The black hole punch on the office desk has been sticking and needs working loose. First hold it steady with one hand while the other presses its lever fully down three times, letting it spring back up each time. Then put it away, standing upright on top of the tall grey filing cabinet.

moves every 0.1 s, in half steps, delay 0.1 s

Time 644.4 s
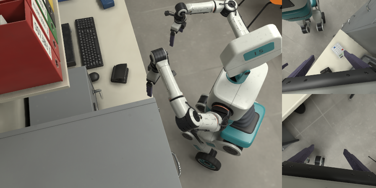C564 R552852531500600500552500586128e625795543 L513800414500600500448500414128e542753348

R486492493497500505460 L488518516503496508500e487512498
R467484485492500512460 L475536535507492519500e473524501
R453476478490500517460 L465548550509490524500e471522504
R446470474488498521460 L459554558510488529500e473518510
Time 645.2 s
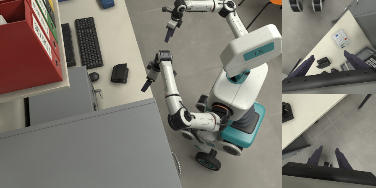C564 R536843524480597488549521585048e622795541 L501816430471595508460495408128e535758352

R438464473488498525473 L457556559511488532500
R438466473486500524500 L457556562513488533500
R440462472486500524500 L458556560513488533500
R440462472486500524500 L457556559511488532500e485514575
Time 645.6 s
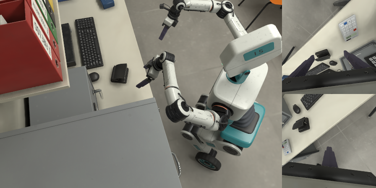C564 R522835518463590478543538582000e619796540 L492828444448585511470495405128e533758362

R440462472486498524500 L457554559511486532500e482524584
R442464473486498524500 L457554559513488533500e479538587
R450468479490500522500 L461548555511490532500e478550583
R458472480491500518500 L466544548509490528500e484550576
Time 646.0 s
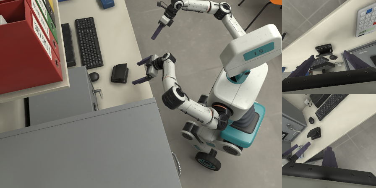C564 R509827512448579469534553578000e615797539 L483840457429569512481497402128e529763380

R467480485493500514500 L473534538507492523500e487548560
R475484488493500510500 L480524528506494516500e486544538
R486490493497500507500 L489512515505496509500e490528517
hold
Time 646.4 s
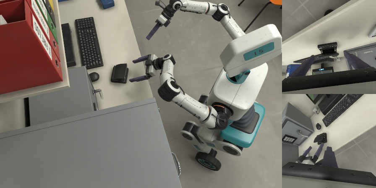C564 R502822508440572464528561575000e613799538 L477848465418556510488499401128e526774393

L500498500
hold
hold
hold
